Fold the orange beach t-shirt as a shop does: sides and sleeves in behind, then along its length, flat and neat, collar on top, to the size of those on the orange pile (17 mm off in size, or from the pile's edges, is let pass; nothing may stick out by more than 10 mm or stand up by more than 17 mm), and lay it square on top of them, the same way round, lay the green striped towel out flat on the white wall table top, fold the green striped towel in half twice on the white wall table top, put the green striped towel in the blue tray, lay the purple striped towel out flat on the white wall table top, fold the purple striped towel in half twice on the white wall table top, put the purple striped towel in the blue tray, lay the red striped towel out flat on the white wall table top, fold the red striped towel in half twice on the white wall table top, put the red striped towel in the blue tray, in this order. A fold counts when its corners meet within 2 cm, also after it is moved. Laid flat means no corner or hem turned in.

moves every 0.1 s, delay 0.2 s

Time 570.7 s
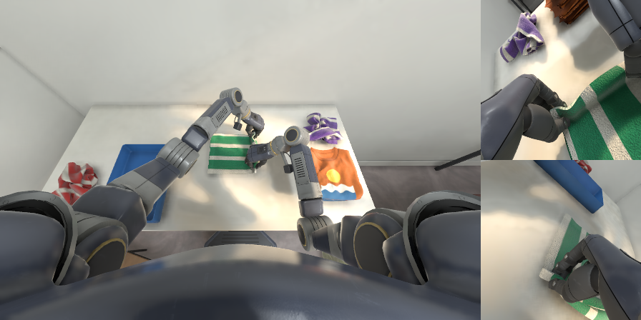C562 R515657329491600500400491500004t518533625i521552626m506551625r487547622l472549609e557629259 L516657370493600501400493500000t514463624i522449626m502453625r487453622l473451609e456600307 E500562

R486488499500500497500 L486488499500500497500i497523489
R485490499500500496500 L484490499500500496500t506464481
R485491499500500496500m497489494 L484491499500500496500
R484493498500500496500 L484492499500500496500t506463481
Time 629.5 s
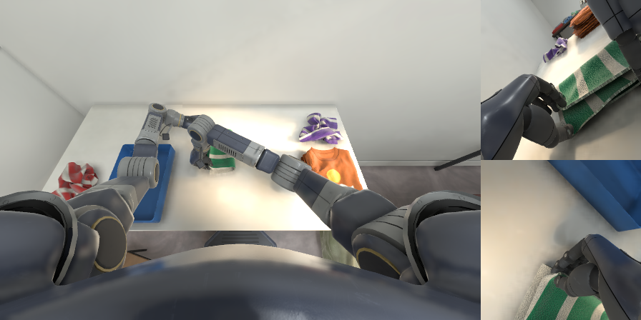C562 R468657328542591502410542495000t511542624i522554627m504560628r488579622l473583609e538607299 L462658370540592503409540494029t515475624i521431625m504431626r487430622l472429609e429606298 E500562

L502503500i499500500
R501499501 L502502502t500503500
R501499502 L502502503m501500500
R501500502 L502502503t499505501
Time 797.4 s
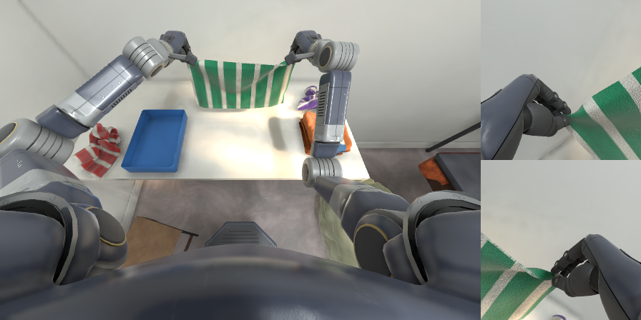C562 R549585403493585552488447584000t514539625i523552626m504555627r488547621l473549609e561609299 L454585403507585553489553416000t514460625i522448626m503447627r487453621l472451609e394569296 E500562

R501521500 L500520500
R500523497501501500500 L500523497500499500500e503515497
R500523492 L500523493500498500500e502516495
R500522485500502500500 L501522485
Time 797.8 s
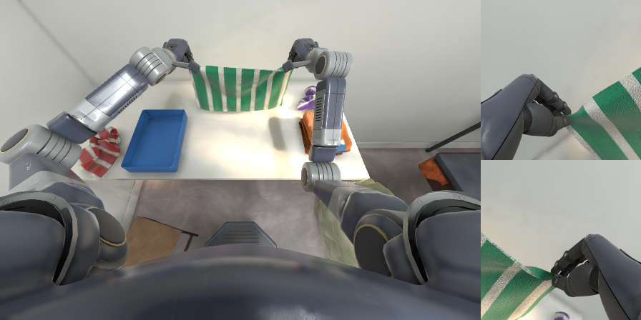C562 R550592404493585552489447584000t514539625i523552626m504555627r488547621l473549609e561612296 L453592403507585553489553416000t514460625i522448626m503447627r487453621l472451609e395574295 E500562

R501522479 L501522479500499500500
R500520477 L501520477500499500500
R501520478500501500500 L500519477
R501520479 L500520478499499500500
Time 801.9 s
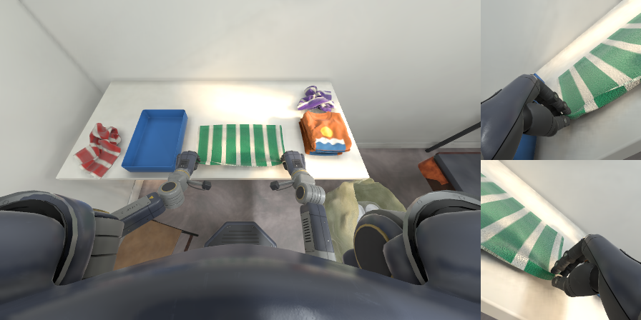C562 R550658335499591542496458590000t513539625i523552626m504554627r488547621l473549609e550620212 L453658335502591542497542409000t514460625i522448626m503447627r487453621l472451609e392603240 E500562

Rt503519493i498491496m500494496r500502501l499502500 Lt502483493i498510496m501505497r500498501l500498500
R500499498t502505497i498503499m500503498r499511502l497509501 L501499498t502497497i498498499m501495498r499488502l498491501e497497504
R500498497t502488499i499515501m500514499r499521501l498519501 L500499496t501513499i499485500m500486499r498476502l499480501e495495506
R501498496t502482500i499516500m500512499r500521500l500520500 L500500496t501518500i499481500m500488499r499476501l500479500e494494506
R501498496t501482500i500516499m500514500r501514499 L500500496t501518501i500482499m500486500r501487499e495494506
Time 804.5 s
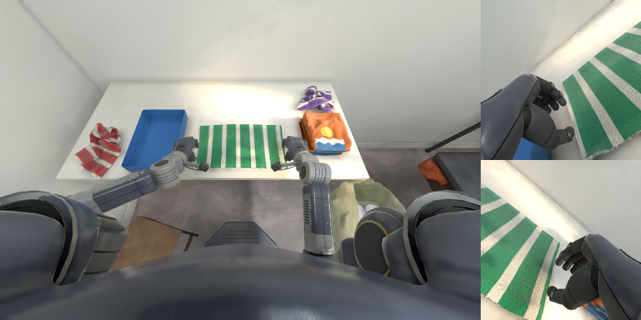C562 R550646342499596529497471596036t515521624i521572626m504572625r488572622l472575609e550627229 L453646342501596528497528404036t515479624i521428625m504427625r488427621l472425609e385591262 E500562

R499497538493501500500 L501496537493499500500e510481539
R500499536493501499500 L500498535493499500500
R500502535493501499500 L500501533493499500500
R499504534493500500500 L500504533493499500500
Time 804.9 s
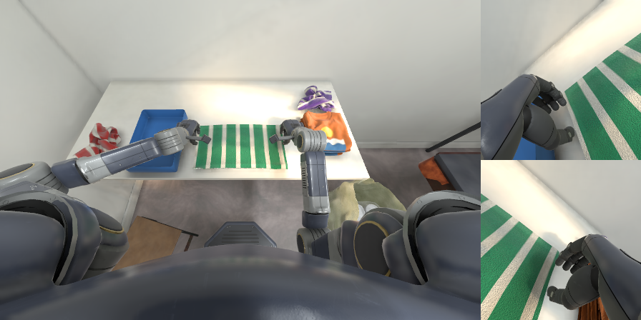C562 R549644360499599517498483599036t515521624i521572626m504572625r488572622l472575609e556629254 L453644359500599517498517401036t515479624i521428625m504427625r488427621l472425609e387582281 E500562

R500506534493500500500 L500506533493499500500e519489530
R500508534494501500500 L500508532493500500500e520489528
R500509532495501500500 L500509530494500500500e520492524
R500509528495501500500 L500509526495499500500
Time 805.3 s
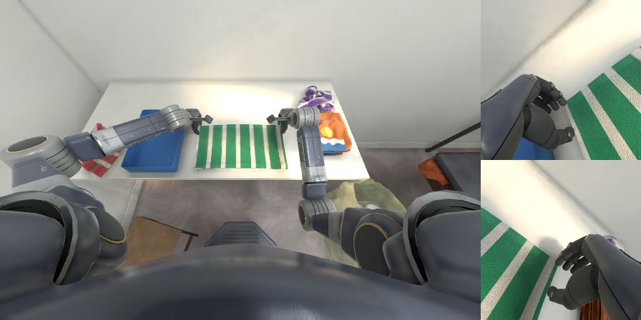C562 R549646375500600505499495600036t515521624i521572626m504572625r488572622l472575609e559625274 L453646374500600505500505400036t515479624i521428625m504427625r488427621l472425609e394576294 E500562

R500508521496500500500 L500508520497499500500
R500506514498500500500 L500506513498500500500
R501502507 L500503505
hold
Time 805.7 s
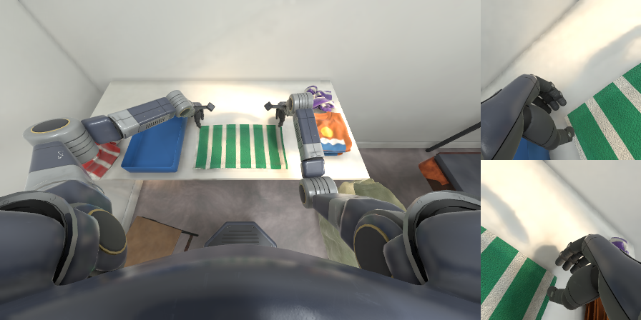C562 R549650387500600496500504600036t515521624i521572626m504572625r488572622l472575609e560618288 L452650386500600497500497400036t515479624i521428625m504427625r488427621l472425609e403575303 E500562

hold
R500500498 L500499499
hold
R500502499 L500502499
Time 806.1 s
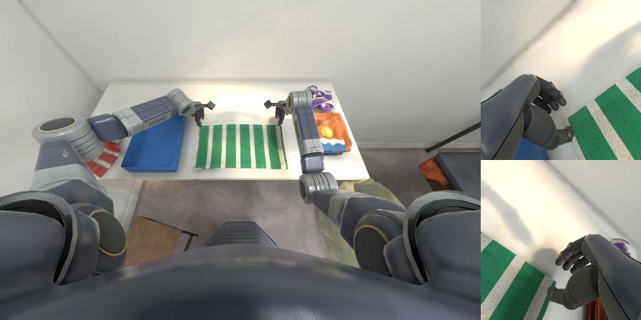C562 R549651389500600496500504600036t515521624i521572626m504572625r488572622l472575609e560616290 L452651387500600496500496400036t515479624i521428625m504427625r488427621l472425609e404575304 E500562

R501504498 L500504498
R501508497 L500507498
R501510496 L500510498
R500512496 L500512498
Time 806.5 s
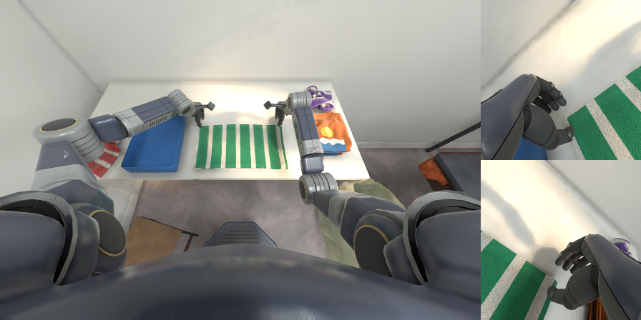C562 R549652389500600496500504600036t515521624i521572626m504572625r488572622l472575609e560617289 L452652387500600496500496400036t515479624i521428625m504427625r488427621l472425609e404576304 E500562

R500513497 L500513499
R500512498 L501512499e506504503
R500511499 L501511498
R500508499 L500508499
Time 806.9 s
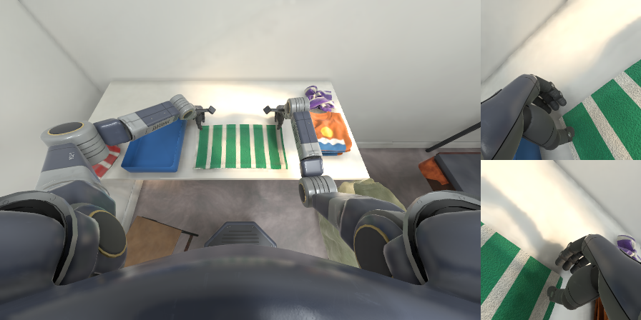C562 R549658388500600496500504600036t515521624i521572626m504572625r488572622l472575609e559618287 L452657387500600496500496400036t515479624i521428625m504427625r488427621l472425609e406579304 E500562

R500506499 L500506499
hold
hold
hold
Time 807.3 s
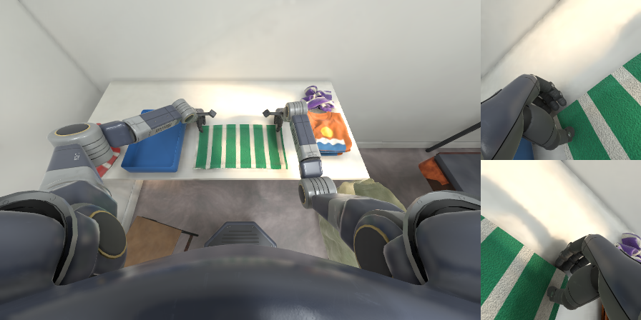C562 R549661388500600496500504600036t515521624i521572626m504572625r488572622l472575609e559618287 L452661387500600496500496400036t515479624i521428625m504427625r488427621l472425609e407580304 E500562

hold
Lt500499500
R500501498t500505500i500494500m500495500r500495500l500494500 L500500498t500495500i500504500m500505500r500505500l500506500
R500501497 L500500497
R501501495t500505500i500493500m500495500r500495500l500495500 L500500496t500495500i500504500m500505500r500505500l500505500
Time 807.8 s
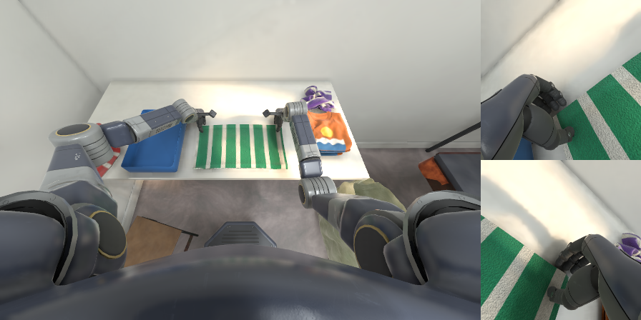C562 R549661388500600496500504600036t515521624i521572626m504572625r488572622l472574609e559618287 L452661387500600496500496400036t515479624i521428625m504428625r488427621l472426609e407580304 E500562

R501501495t500505500i500493500m500495500r500495500l500495500 L501500496t500495500i500504500m500505500r500505500l500505500
R501501496t500505500i500493500m500495500r500495500l500495500 L501500497t500495500i500504500m500505500r500505500l500505500
R501501496t500505500i500493500m500495500r500494500l500495500 L500500497t500495500i500504500m500505500r500505500l500505500
R501501496t500505500i500493499m500495500r500494500l500495500 L500500496t500495500i500504500m500505500r500505500l500505500
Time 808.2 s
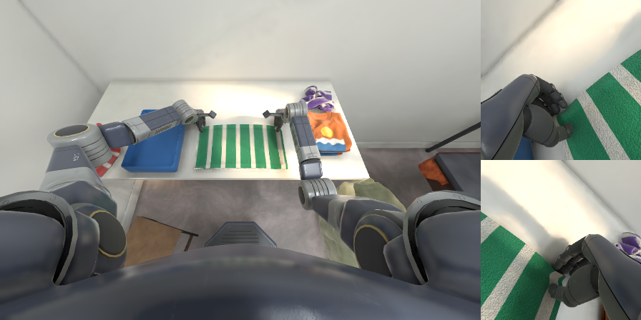C562 R549661387500600496500504600023t515527625i521563626m504565625r488565622l472567609e559619286 L452661386500600496500496400024t515473625i521434625m504435625r488435621l472434609e406580304 E500562

R500501495t500505500i500492499m500495500r500494500l500495500 L500501496t500495500i500504500m500505500r500505500l500505500
R500502495t500506500i500493500m500495500r500494500l500495500 L500501496t500495500i500505500m500505500r500505500l501505500
R501502496t500506500i500494500m500494500r500494500l500495500 L500500496t500494500i500505500m500505500r500505500l501505500
R501502496t500506500i500493499m500494500r500494500l500495500 L500501496t500494500i500505500m500505500r500505500l500505500
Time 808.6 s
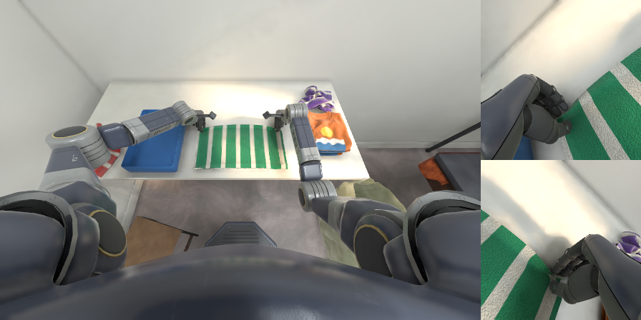C562 R549661386500600496500504600010t515532625i521555626m504559626r488557622l472560609e559620285 L452661385500600496500496400013t515468625i521439625m504441625r488441622l472440609e406581303 E500562

R501502496t500507500m500494500r500494500l500495500 L500501497t500494500i500505500m500505500r500505500l500504500
R501502496t500508499m500494499r500494499l500495500 L500501497t500494500i500505500m500506500r500505500l500505500
Rt500503499i499497499m500494499l500495500 L500501498t500493500i500506500m500507499r500505500l500505500
Rt501511497i499493498m501497499l500496500 Lt500497499i500507499m500508498r500505500l500504500
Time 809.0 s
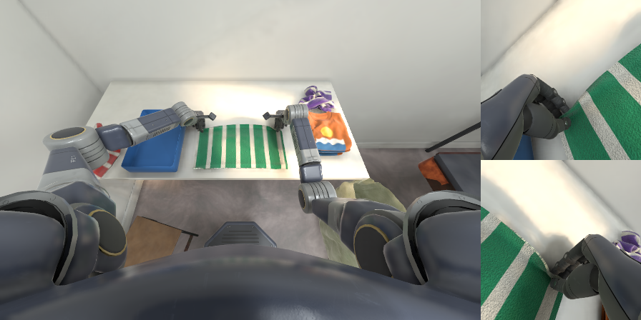C562 R549661385500600496500504600001t515536626i522552626m504552626r488550622l472554609e559620284 L452661384500600496500496400003t515463625i521444626m504445627r487447622l472446609e405581302 E500562

Rt501517494i498489496m501496497 Li499509498m501503498
Rt502522492i498487495m501496497 Lt501487496m501506497
Lt501480494i499509497m501507497
Rt502519493 Lt502475492i499510496m501509496
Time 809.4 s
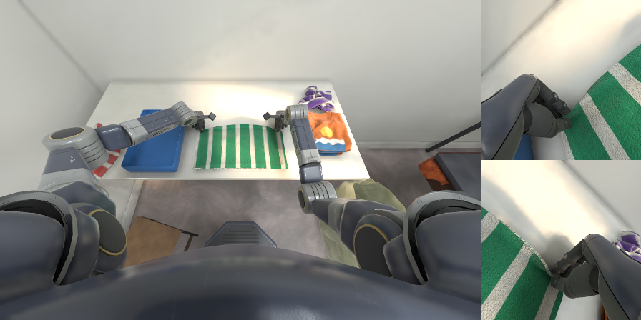C562 R549661384500600496500504600000t515538625i521552626m504551626r488547621l472549609e559620284 L452661384500600496500496400002t515465626i521448626m504447627r487453622l472451609e404581302 E500562

hold
hold
hold
R500500497 L500499498
R500498496500500500500 L500497498501500500500
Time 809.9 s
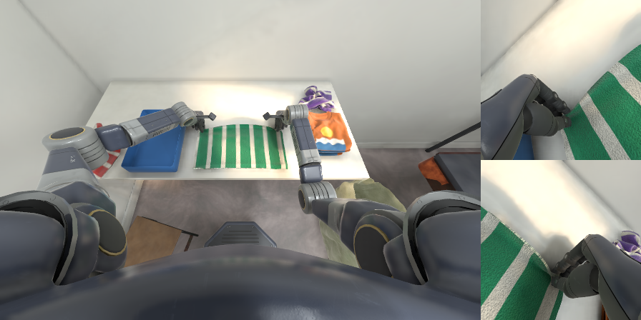C562 R549661384500600496500504600000t515539625i521552626m504551625r488547621l472549609e559620284 L452661383500600496500496400001t515463626i522447626m504447627r487453622l472451609e404581302 E500562

R501494496501500500500 L500494497
R501490495502500500500 L501490495502500500500
R500488495 L501488495
R500489496502500500500 L500489496502500500500
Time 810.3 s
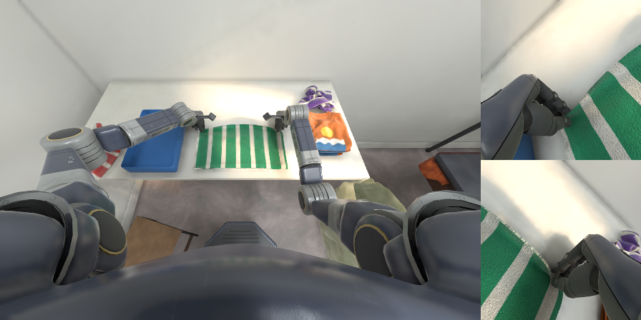C562 R549660383500600497500503600000t515539625i521552626m504550625r488547621l472549609e559621282 L452660382500600496500496400001t515462626i522447626m504447627r487453622l472451609e403581301 E500562

R500492497 L500492497502500500500e497496499
R500495497501500500500 L500494498e498494501
hold
R501498499
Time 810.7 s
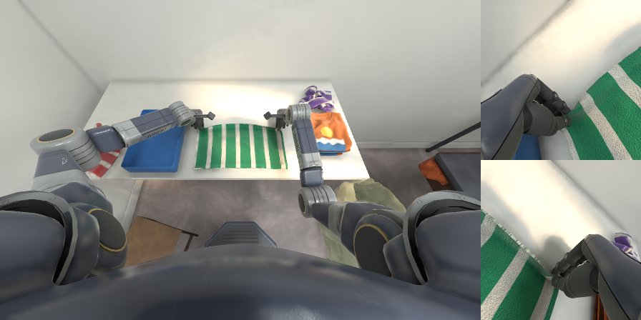C562 R549656382500600499500501600000t515539625i521552626m504550625r488547621l472549609e559622281 L452656381500600500500500400001t515462626i522447627m504447627r487453622l472451609e401579300 E500562

L501499498
hold
hold
hold
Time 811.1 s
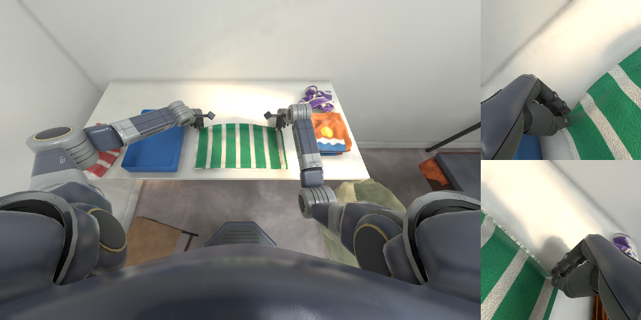C562 R549655382500600500500500600000t515539625i521552626m504550625r488547621l472549609e559622280 L452655381500600500500500400001t515462626i522447627m504447627r487453622l472451609e401578300 E500562

hold
R500500499
R500501500
R500503501
R500504502499500500500
R500505503
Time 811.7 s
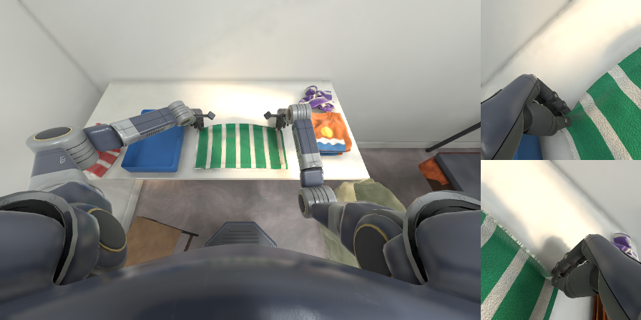C562 R549656382500600500500500600000t515539625i521552626m504550625r488547621l472549609e559622280 L452655381500600500500500400001t515462626i522447627m504447627r487453622l472451609e401578300 E500562

R500506503498500501500
R500507503
R500505502499500500500
R500503501
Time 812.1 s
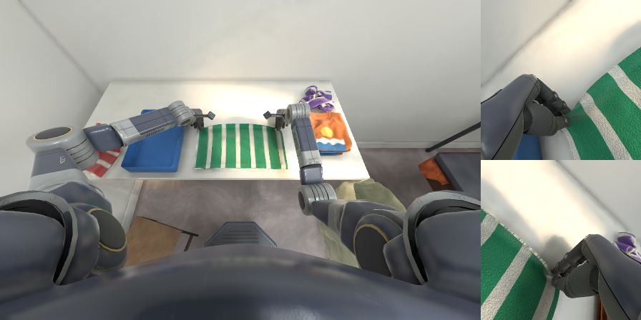C562 R549658384500600497500503600000t515539625i521552626m504550625r488547621l472549609e559621282 L452655381500600500500500400001t515462626i522447627m504447627r487453622l472451609e401578300 E500562

R500501500
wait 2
R501500500t502516494i500490496m500498498r500502501l500502500
R501500501t501502498i500503500m500508500r499512502l498511502
R500499502t500487500i500515501m500515501r499521501l499522501
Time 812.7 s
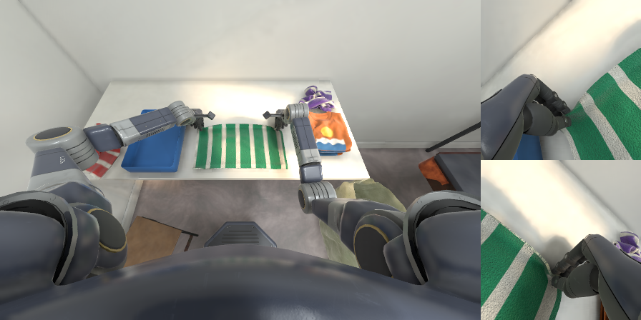C562 R548660384500600497500503600000t515539625i521552626m504550625r488547621l472549609e559620283 L452655381500600500500500400001t515462626i522447627m504447627r487453622l472451609e401578300 E500562

R500499502t500481500i499518500m500517500r500522500l501522500
R500499502t500482501i500517499m500513500
R500499502t500491500m500509500r501508499l501507499
R500499503
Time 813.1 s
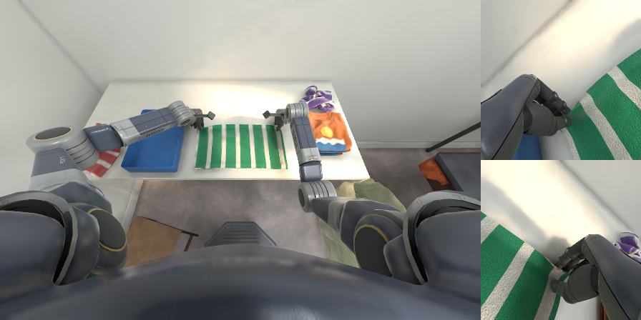C562 R548660385500600497500503600021t515529625i521565627m504565626r487566622l471569610e559620284 L452655381500600500500500400001t515462626i522447627m504447627r487453622l472451609e401578300 E500562

R501499503
R501499502
R500499502
hold
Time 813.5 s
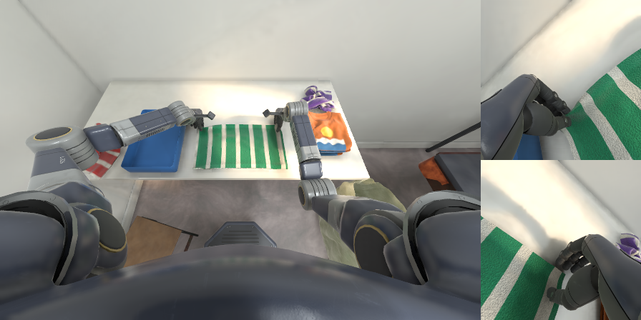C562 R548660387500600497500503600039t515520625i521574626m504573626r488574622l472576610e559619286 L452655381500600500500500400001t515462626i522447627m504447627r487453622l472451609e401578300 E500562

R500499501
hold
hold
hold
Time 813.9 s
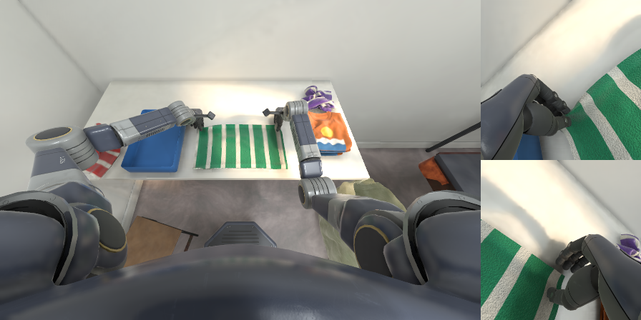C562 R548660388500600497500503600039t515520625i521574626m504573626r488574622l472576609e559618287 L452655381500600500500500400001t515462626i522447627m504447627r487453622l472451609e401578300 E500562

hold
hold
R501499498
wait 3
R499500498499500500500
R498501497498500500500
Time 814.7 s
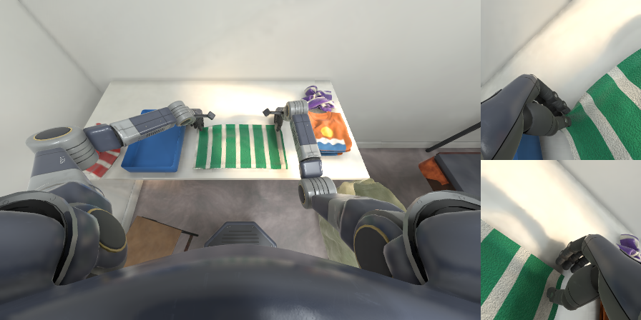C562 R548660388500600497500503600039t515520625i521574626m504573626r488574622l472576609e559618287 L452655381500600500500500400001t515462626i522447627m504447627r487453622l472451609e401578300 E500562

R497501496498500500500
R496502496498500500500
R496502496498500500500
R497501497498500500500
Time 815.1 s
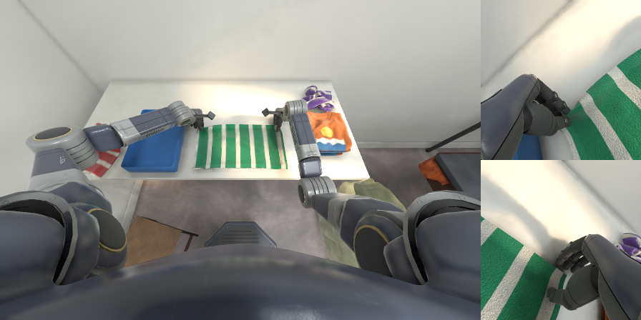C562 R547660387500600494500506600039t515520625i521574626m504573626r488574622l472576609e559618287 L452655381500600500500500400001t515462626i522447627m504447627r487453622l472451609e401578300 E500562

hold
R500500498499500500500
hold
hold
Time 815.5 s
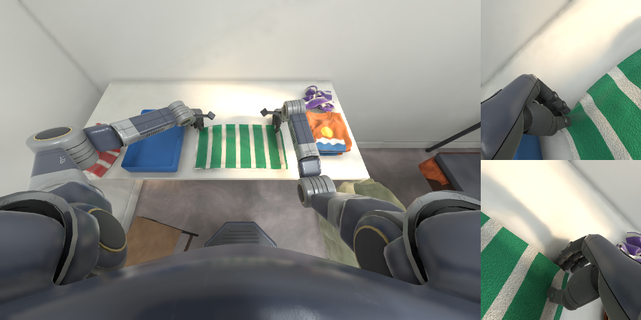C562 R546661386500600492500508600039t515520625i521574626m504573626r488574622l472576609e558618287 L452655381500600500500500400001t515462626i522447627m504447627r487453622l472451609e401578300 E500562

R500500498t500506500i500495500m500495500r500496500l500497500
R500500496t500507500m500494500r500495500l500496500
R500500495t500506500i500494500m500494500r500495500l500496500
R501499496t500505500i500494500m500494500r500495500l500495500
R501499496t500505500i500494500m500494500r500495500l500495500
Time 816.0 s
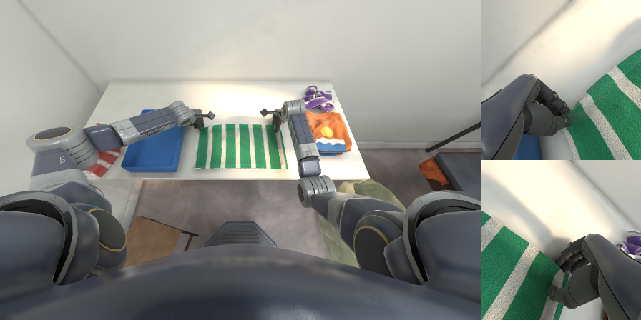C562 R546661385500600491500509600031t515524625i521571626m504570626r488571622l472574609e558618287 L452655381500600500500500400001t515462626i522447627m504447627r487453622l472451609e401578300 E500562

R500499497t500505500i500494500m500494500r500495500l500495500
R500499497t500505500i500494500m500494500r500495500l500494500
R500499496t500505500i500494500m500494500r500495500l500494500
R500500496t500506500i500494500m500494500r500495500l500494500
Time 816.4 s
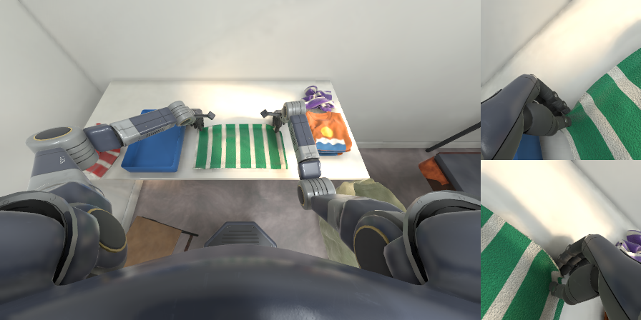C562 R546661384500600491500509600018t515530625i521564626m504562626r488565622l472568610e558619286 L452655381500600500500500400001t515462626i522447627m504447627r487453622l472451609e401578300 E500562

R500500496t500506499i500493499m500494499r500495500l500494500
Rt500506499i500493499m500494499r500495500l500494500
R501500498t500506500i500494500m500494500r500495500l500494500
Ri500494500m500494500r500495500l500494500
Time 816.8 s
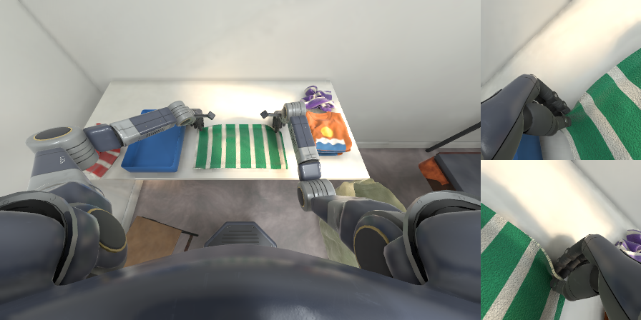C562 R546661383500600491500509600005t515535625i521556626m504555626r488558622l472560610e558619285 L452655381500600500500500400001t515462626i522447627m504447627r487453622l472451609e401578300 E500562

Rt501506499i499492498m500494499r500495500l500494500
Rt501511497m500495498r500493500l501495499
Rt502518494i499490496m500494496
Rt503523492i499488496m501493496
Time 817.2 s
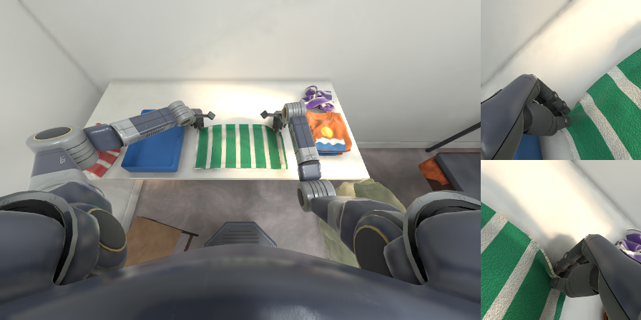C562 R546661383500600491500509600002t514535626i522553626m504551627r488552622l472552610e558620285 L452655381500600500500500400001t515462626i522447627m504447627r487453622l472451609e401578300 E500562

hold
hold
hold
R500498498501500500500
R501496498502500500500
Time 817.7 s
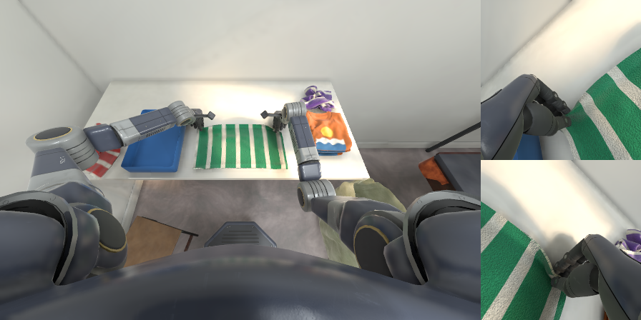C562 R546661383500600491500509600000t515537625i522552626m504552627r488547622l473549609e558620285 L452655381500600500500500400001t515462626i522447627m504447627r487453622l472451609e401578300 E500562

R502493497503500500500
R502491496504500500500 L500499499
R502490495504500500500
R502490496504500500500
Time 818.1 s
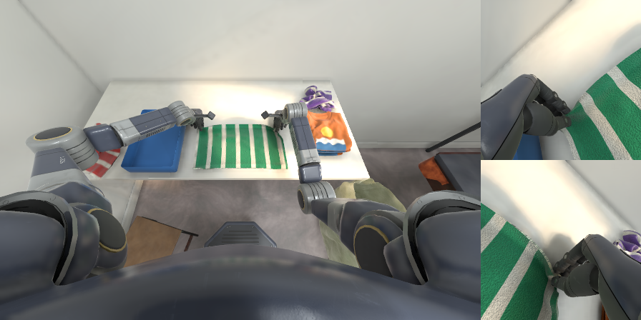C562 R547659382500600494500506600000t515539625i522552626m504551627r488547622l473549609e559620283 L452655381500600500500500400001t515462626i522447627m504447627r487453622l472451609e401578300 E500562

R502492497503500500500
R502495498502500500500
R501497499
R501498499
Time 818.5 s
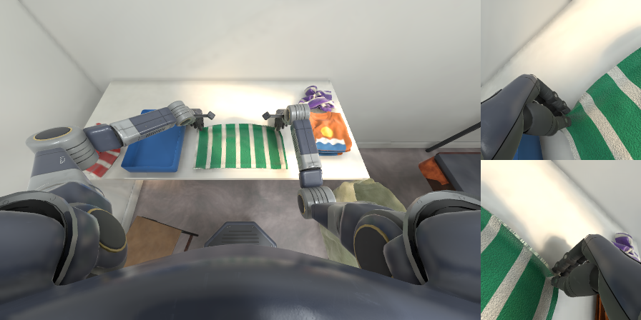C562 R547656381500600499500501600000t515539625i522552626m504551627r488547622l473549609e559622280 L452655381500600500500500400001t515462626i522447627m504447627r487453622l472451609e401578300 E500562

hold
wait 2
R500496496501500500500 L501496496501500500500
R500492493502500500500 L501492493502500500500
R501489489503500500500 L500488490503500500500
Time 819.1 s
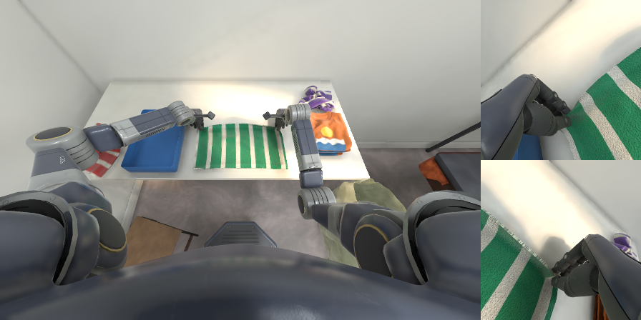C562 R548655381500600500500500600000t515539625i522552626m504551627r488547622l473549609e559622280 L452655381500600500500500400001t515462626i522447627m504447627r487453622l472451609e401578300 E500562

R501487486503500500500 L500486487504500500500
R501486484504500500500 L501485484504500500500
R501486482504500500500 L501487482504500500500
R502489480504500500500 L501489481504500500500
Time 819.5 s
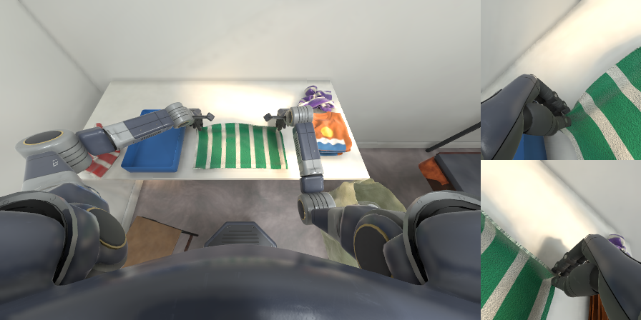C562 R548651377500600504500496600000t515539625i522552626m504551627r488547622l473549609e559624275 L452651377500600504500504400001t515462626i522446627m504447627r487453622l472451609e397578296 E500562

R502491479504500500500 L501491480504500500500e491502487
R502493478504500501500 L501493478504500500500e491503486
R501494477504500501500 L501495477504500500500e491504485
R501495476504500500500 L501496477504500500500e492506484
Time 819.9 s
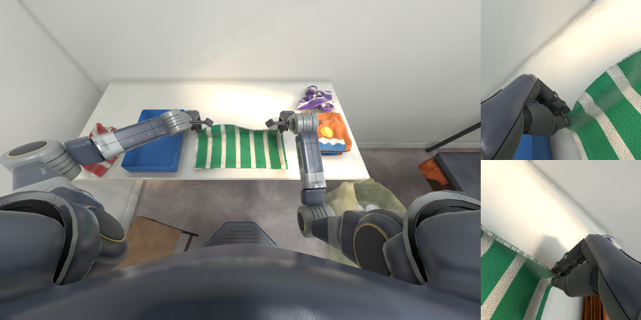C562 R548646369500599510500490599000t515539625i522552626m504551627r488547622l473549609e558627266 L453646370500599510500510401001t515462626i522446627m504447627r487453622l472451609e392579290 E500562

R502497476503500500500 L501497477504500500500e493508483
R502499476503500500500 L501499477504500500500e494510481
R501501477504500500500 L500501477504500500500
R501504477505500500500 L500504477504500500500
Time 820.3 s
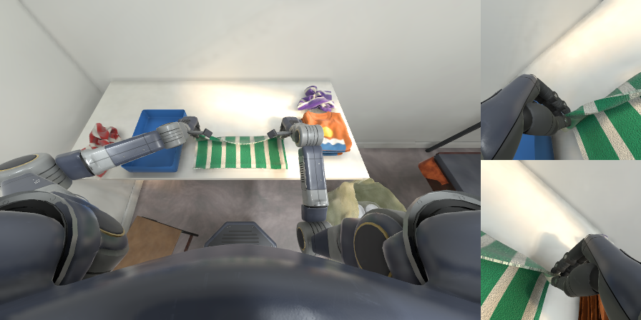C562 R549644360500599516500484599000t515539625i522552626m504551627r488547622l473549609e556629255 L453644361500599517500517401000t515462626i522446627m504447628r487453622l472451609e388582283 E500562

R501507477505500500500 L501506478504500501500
R501509477505500500500 L501508478504500501500
R501510478504500500500 L501510478504500500500
R500510479504500500500 L500511479505500500500
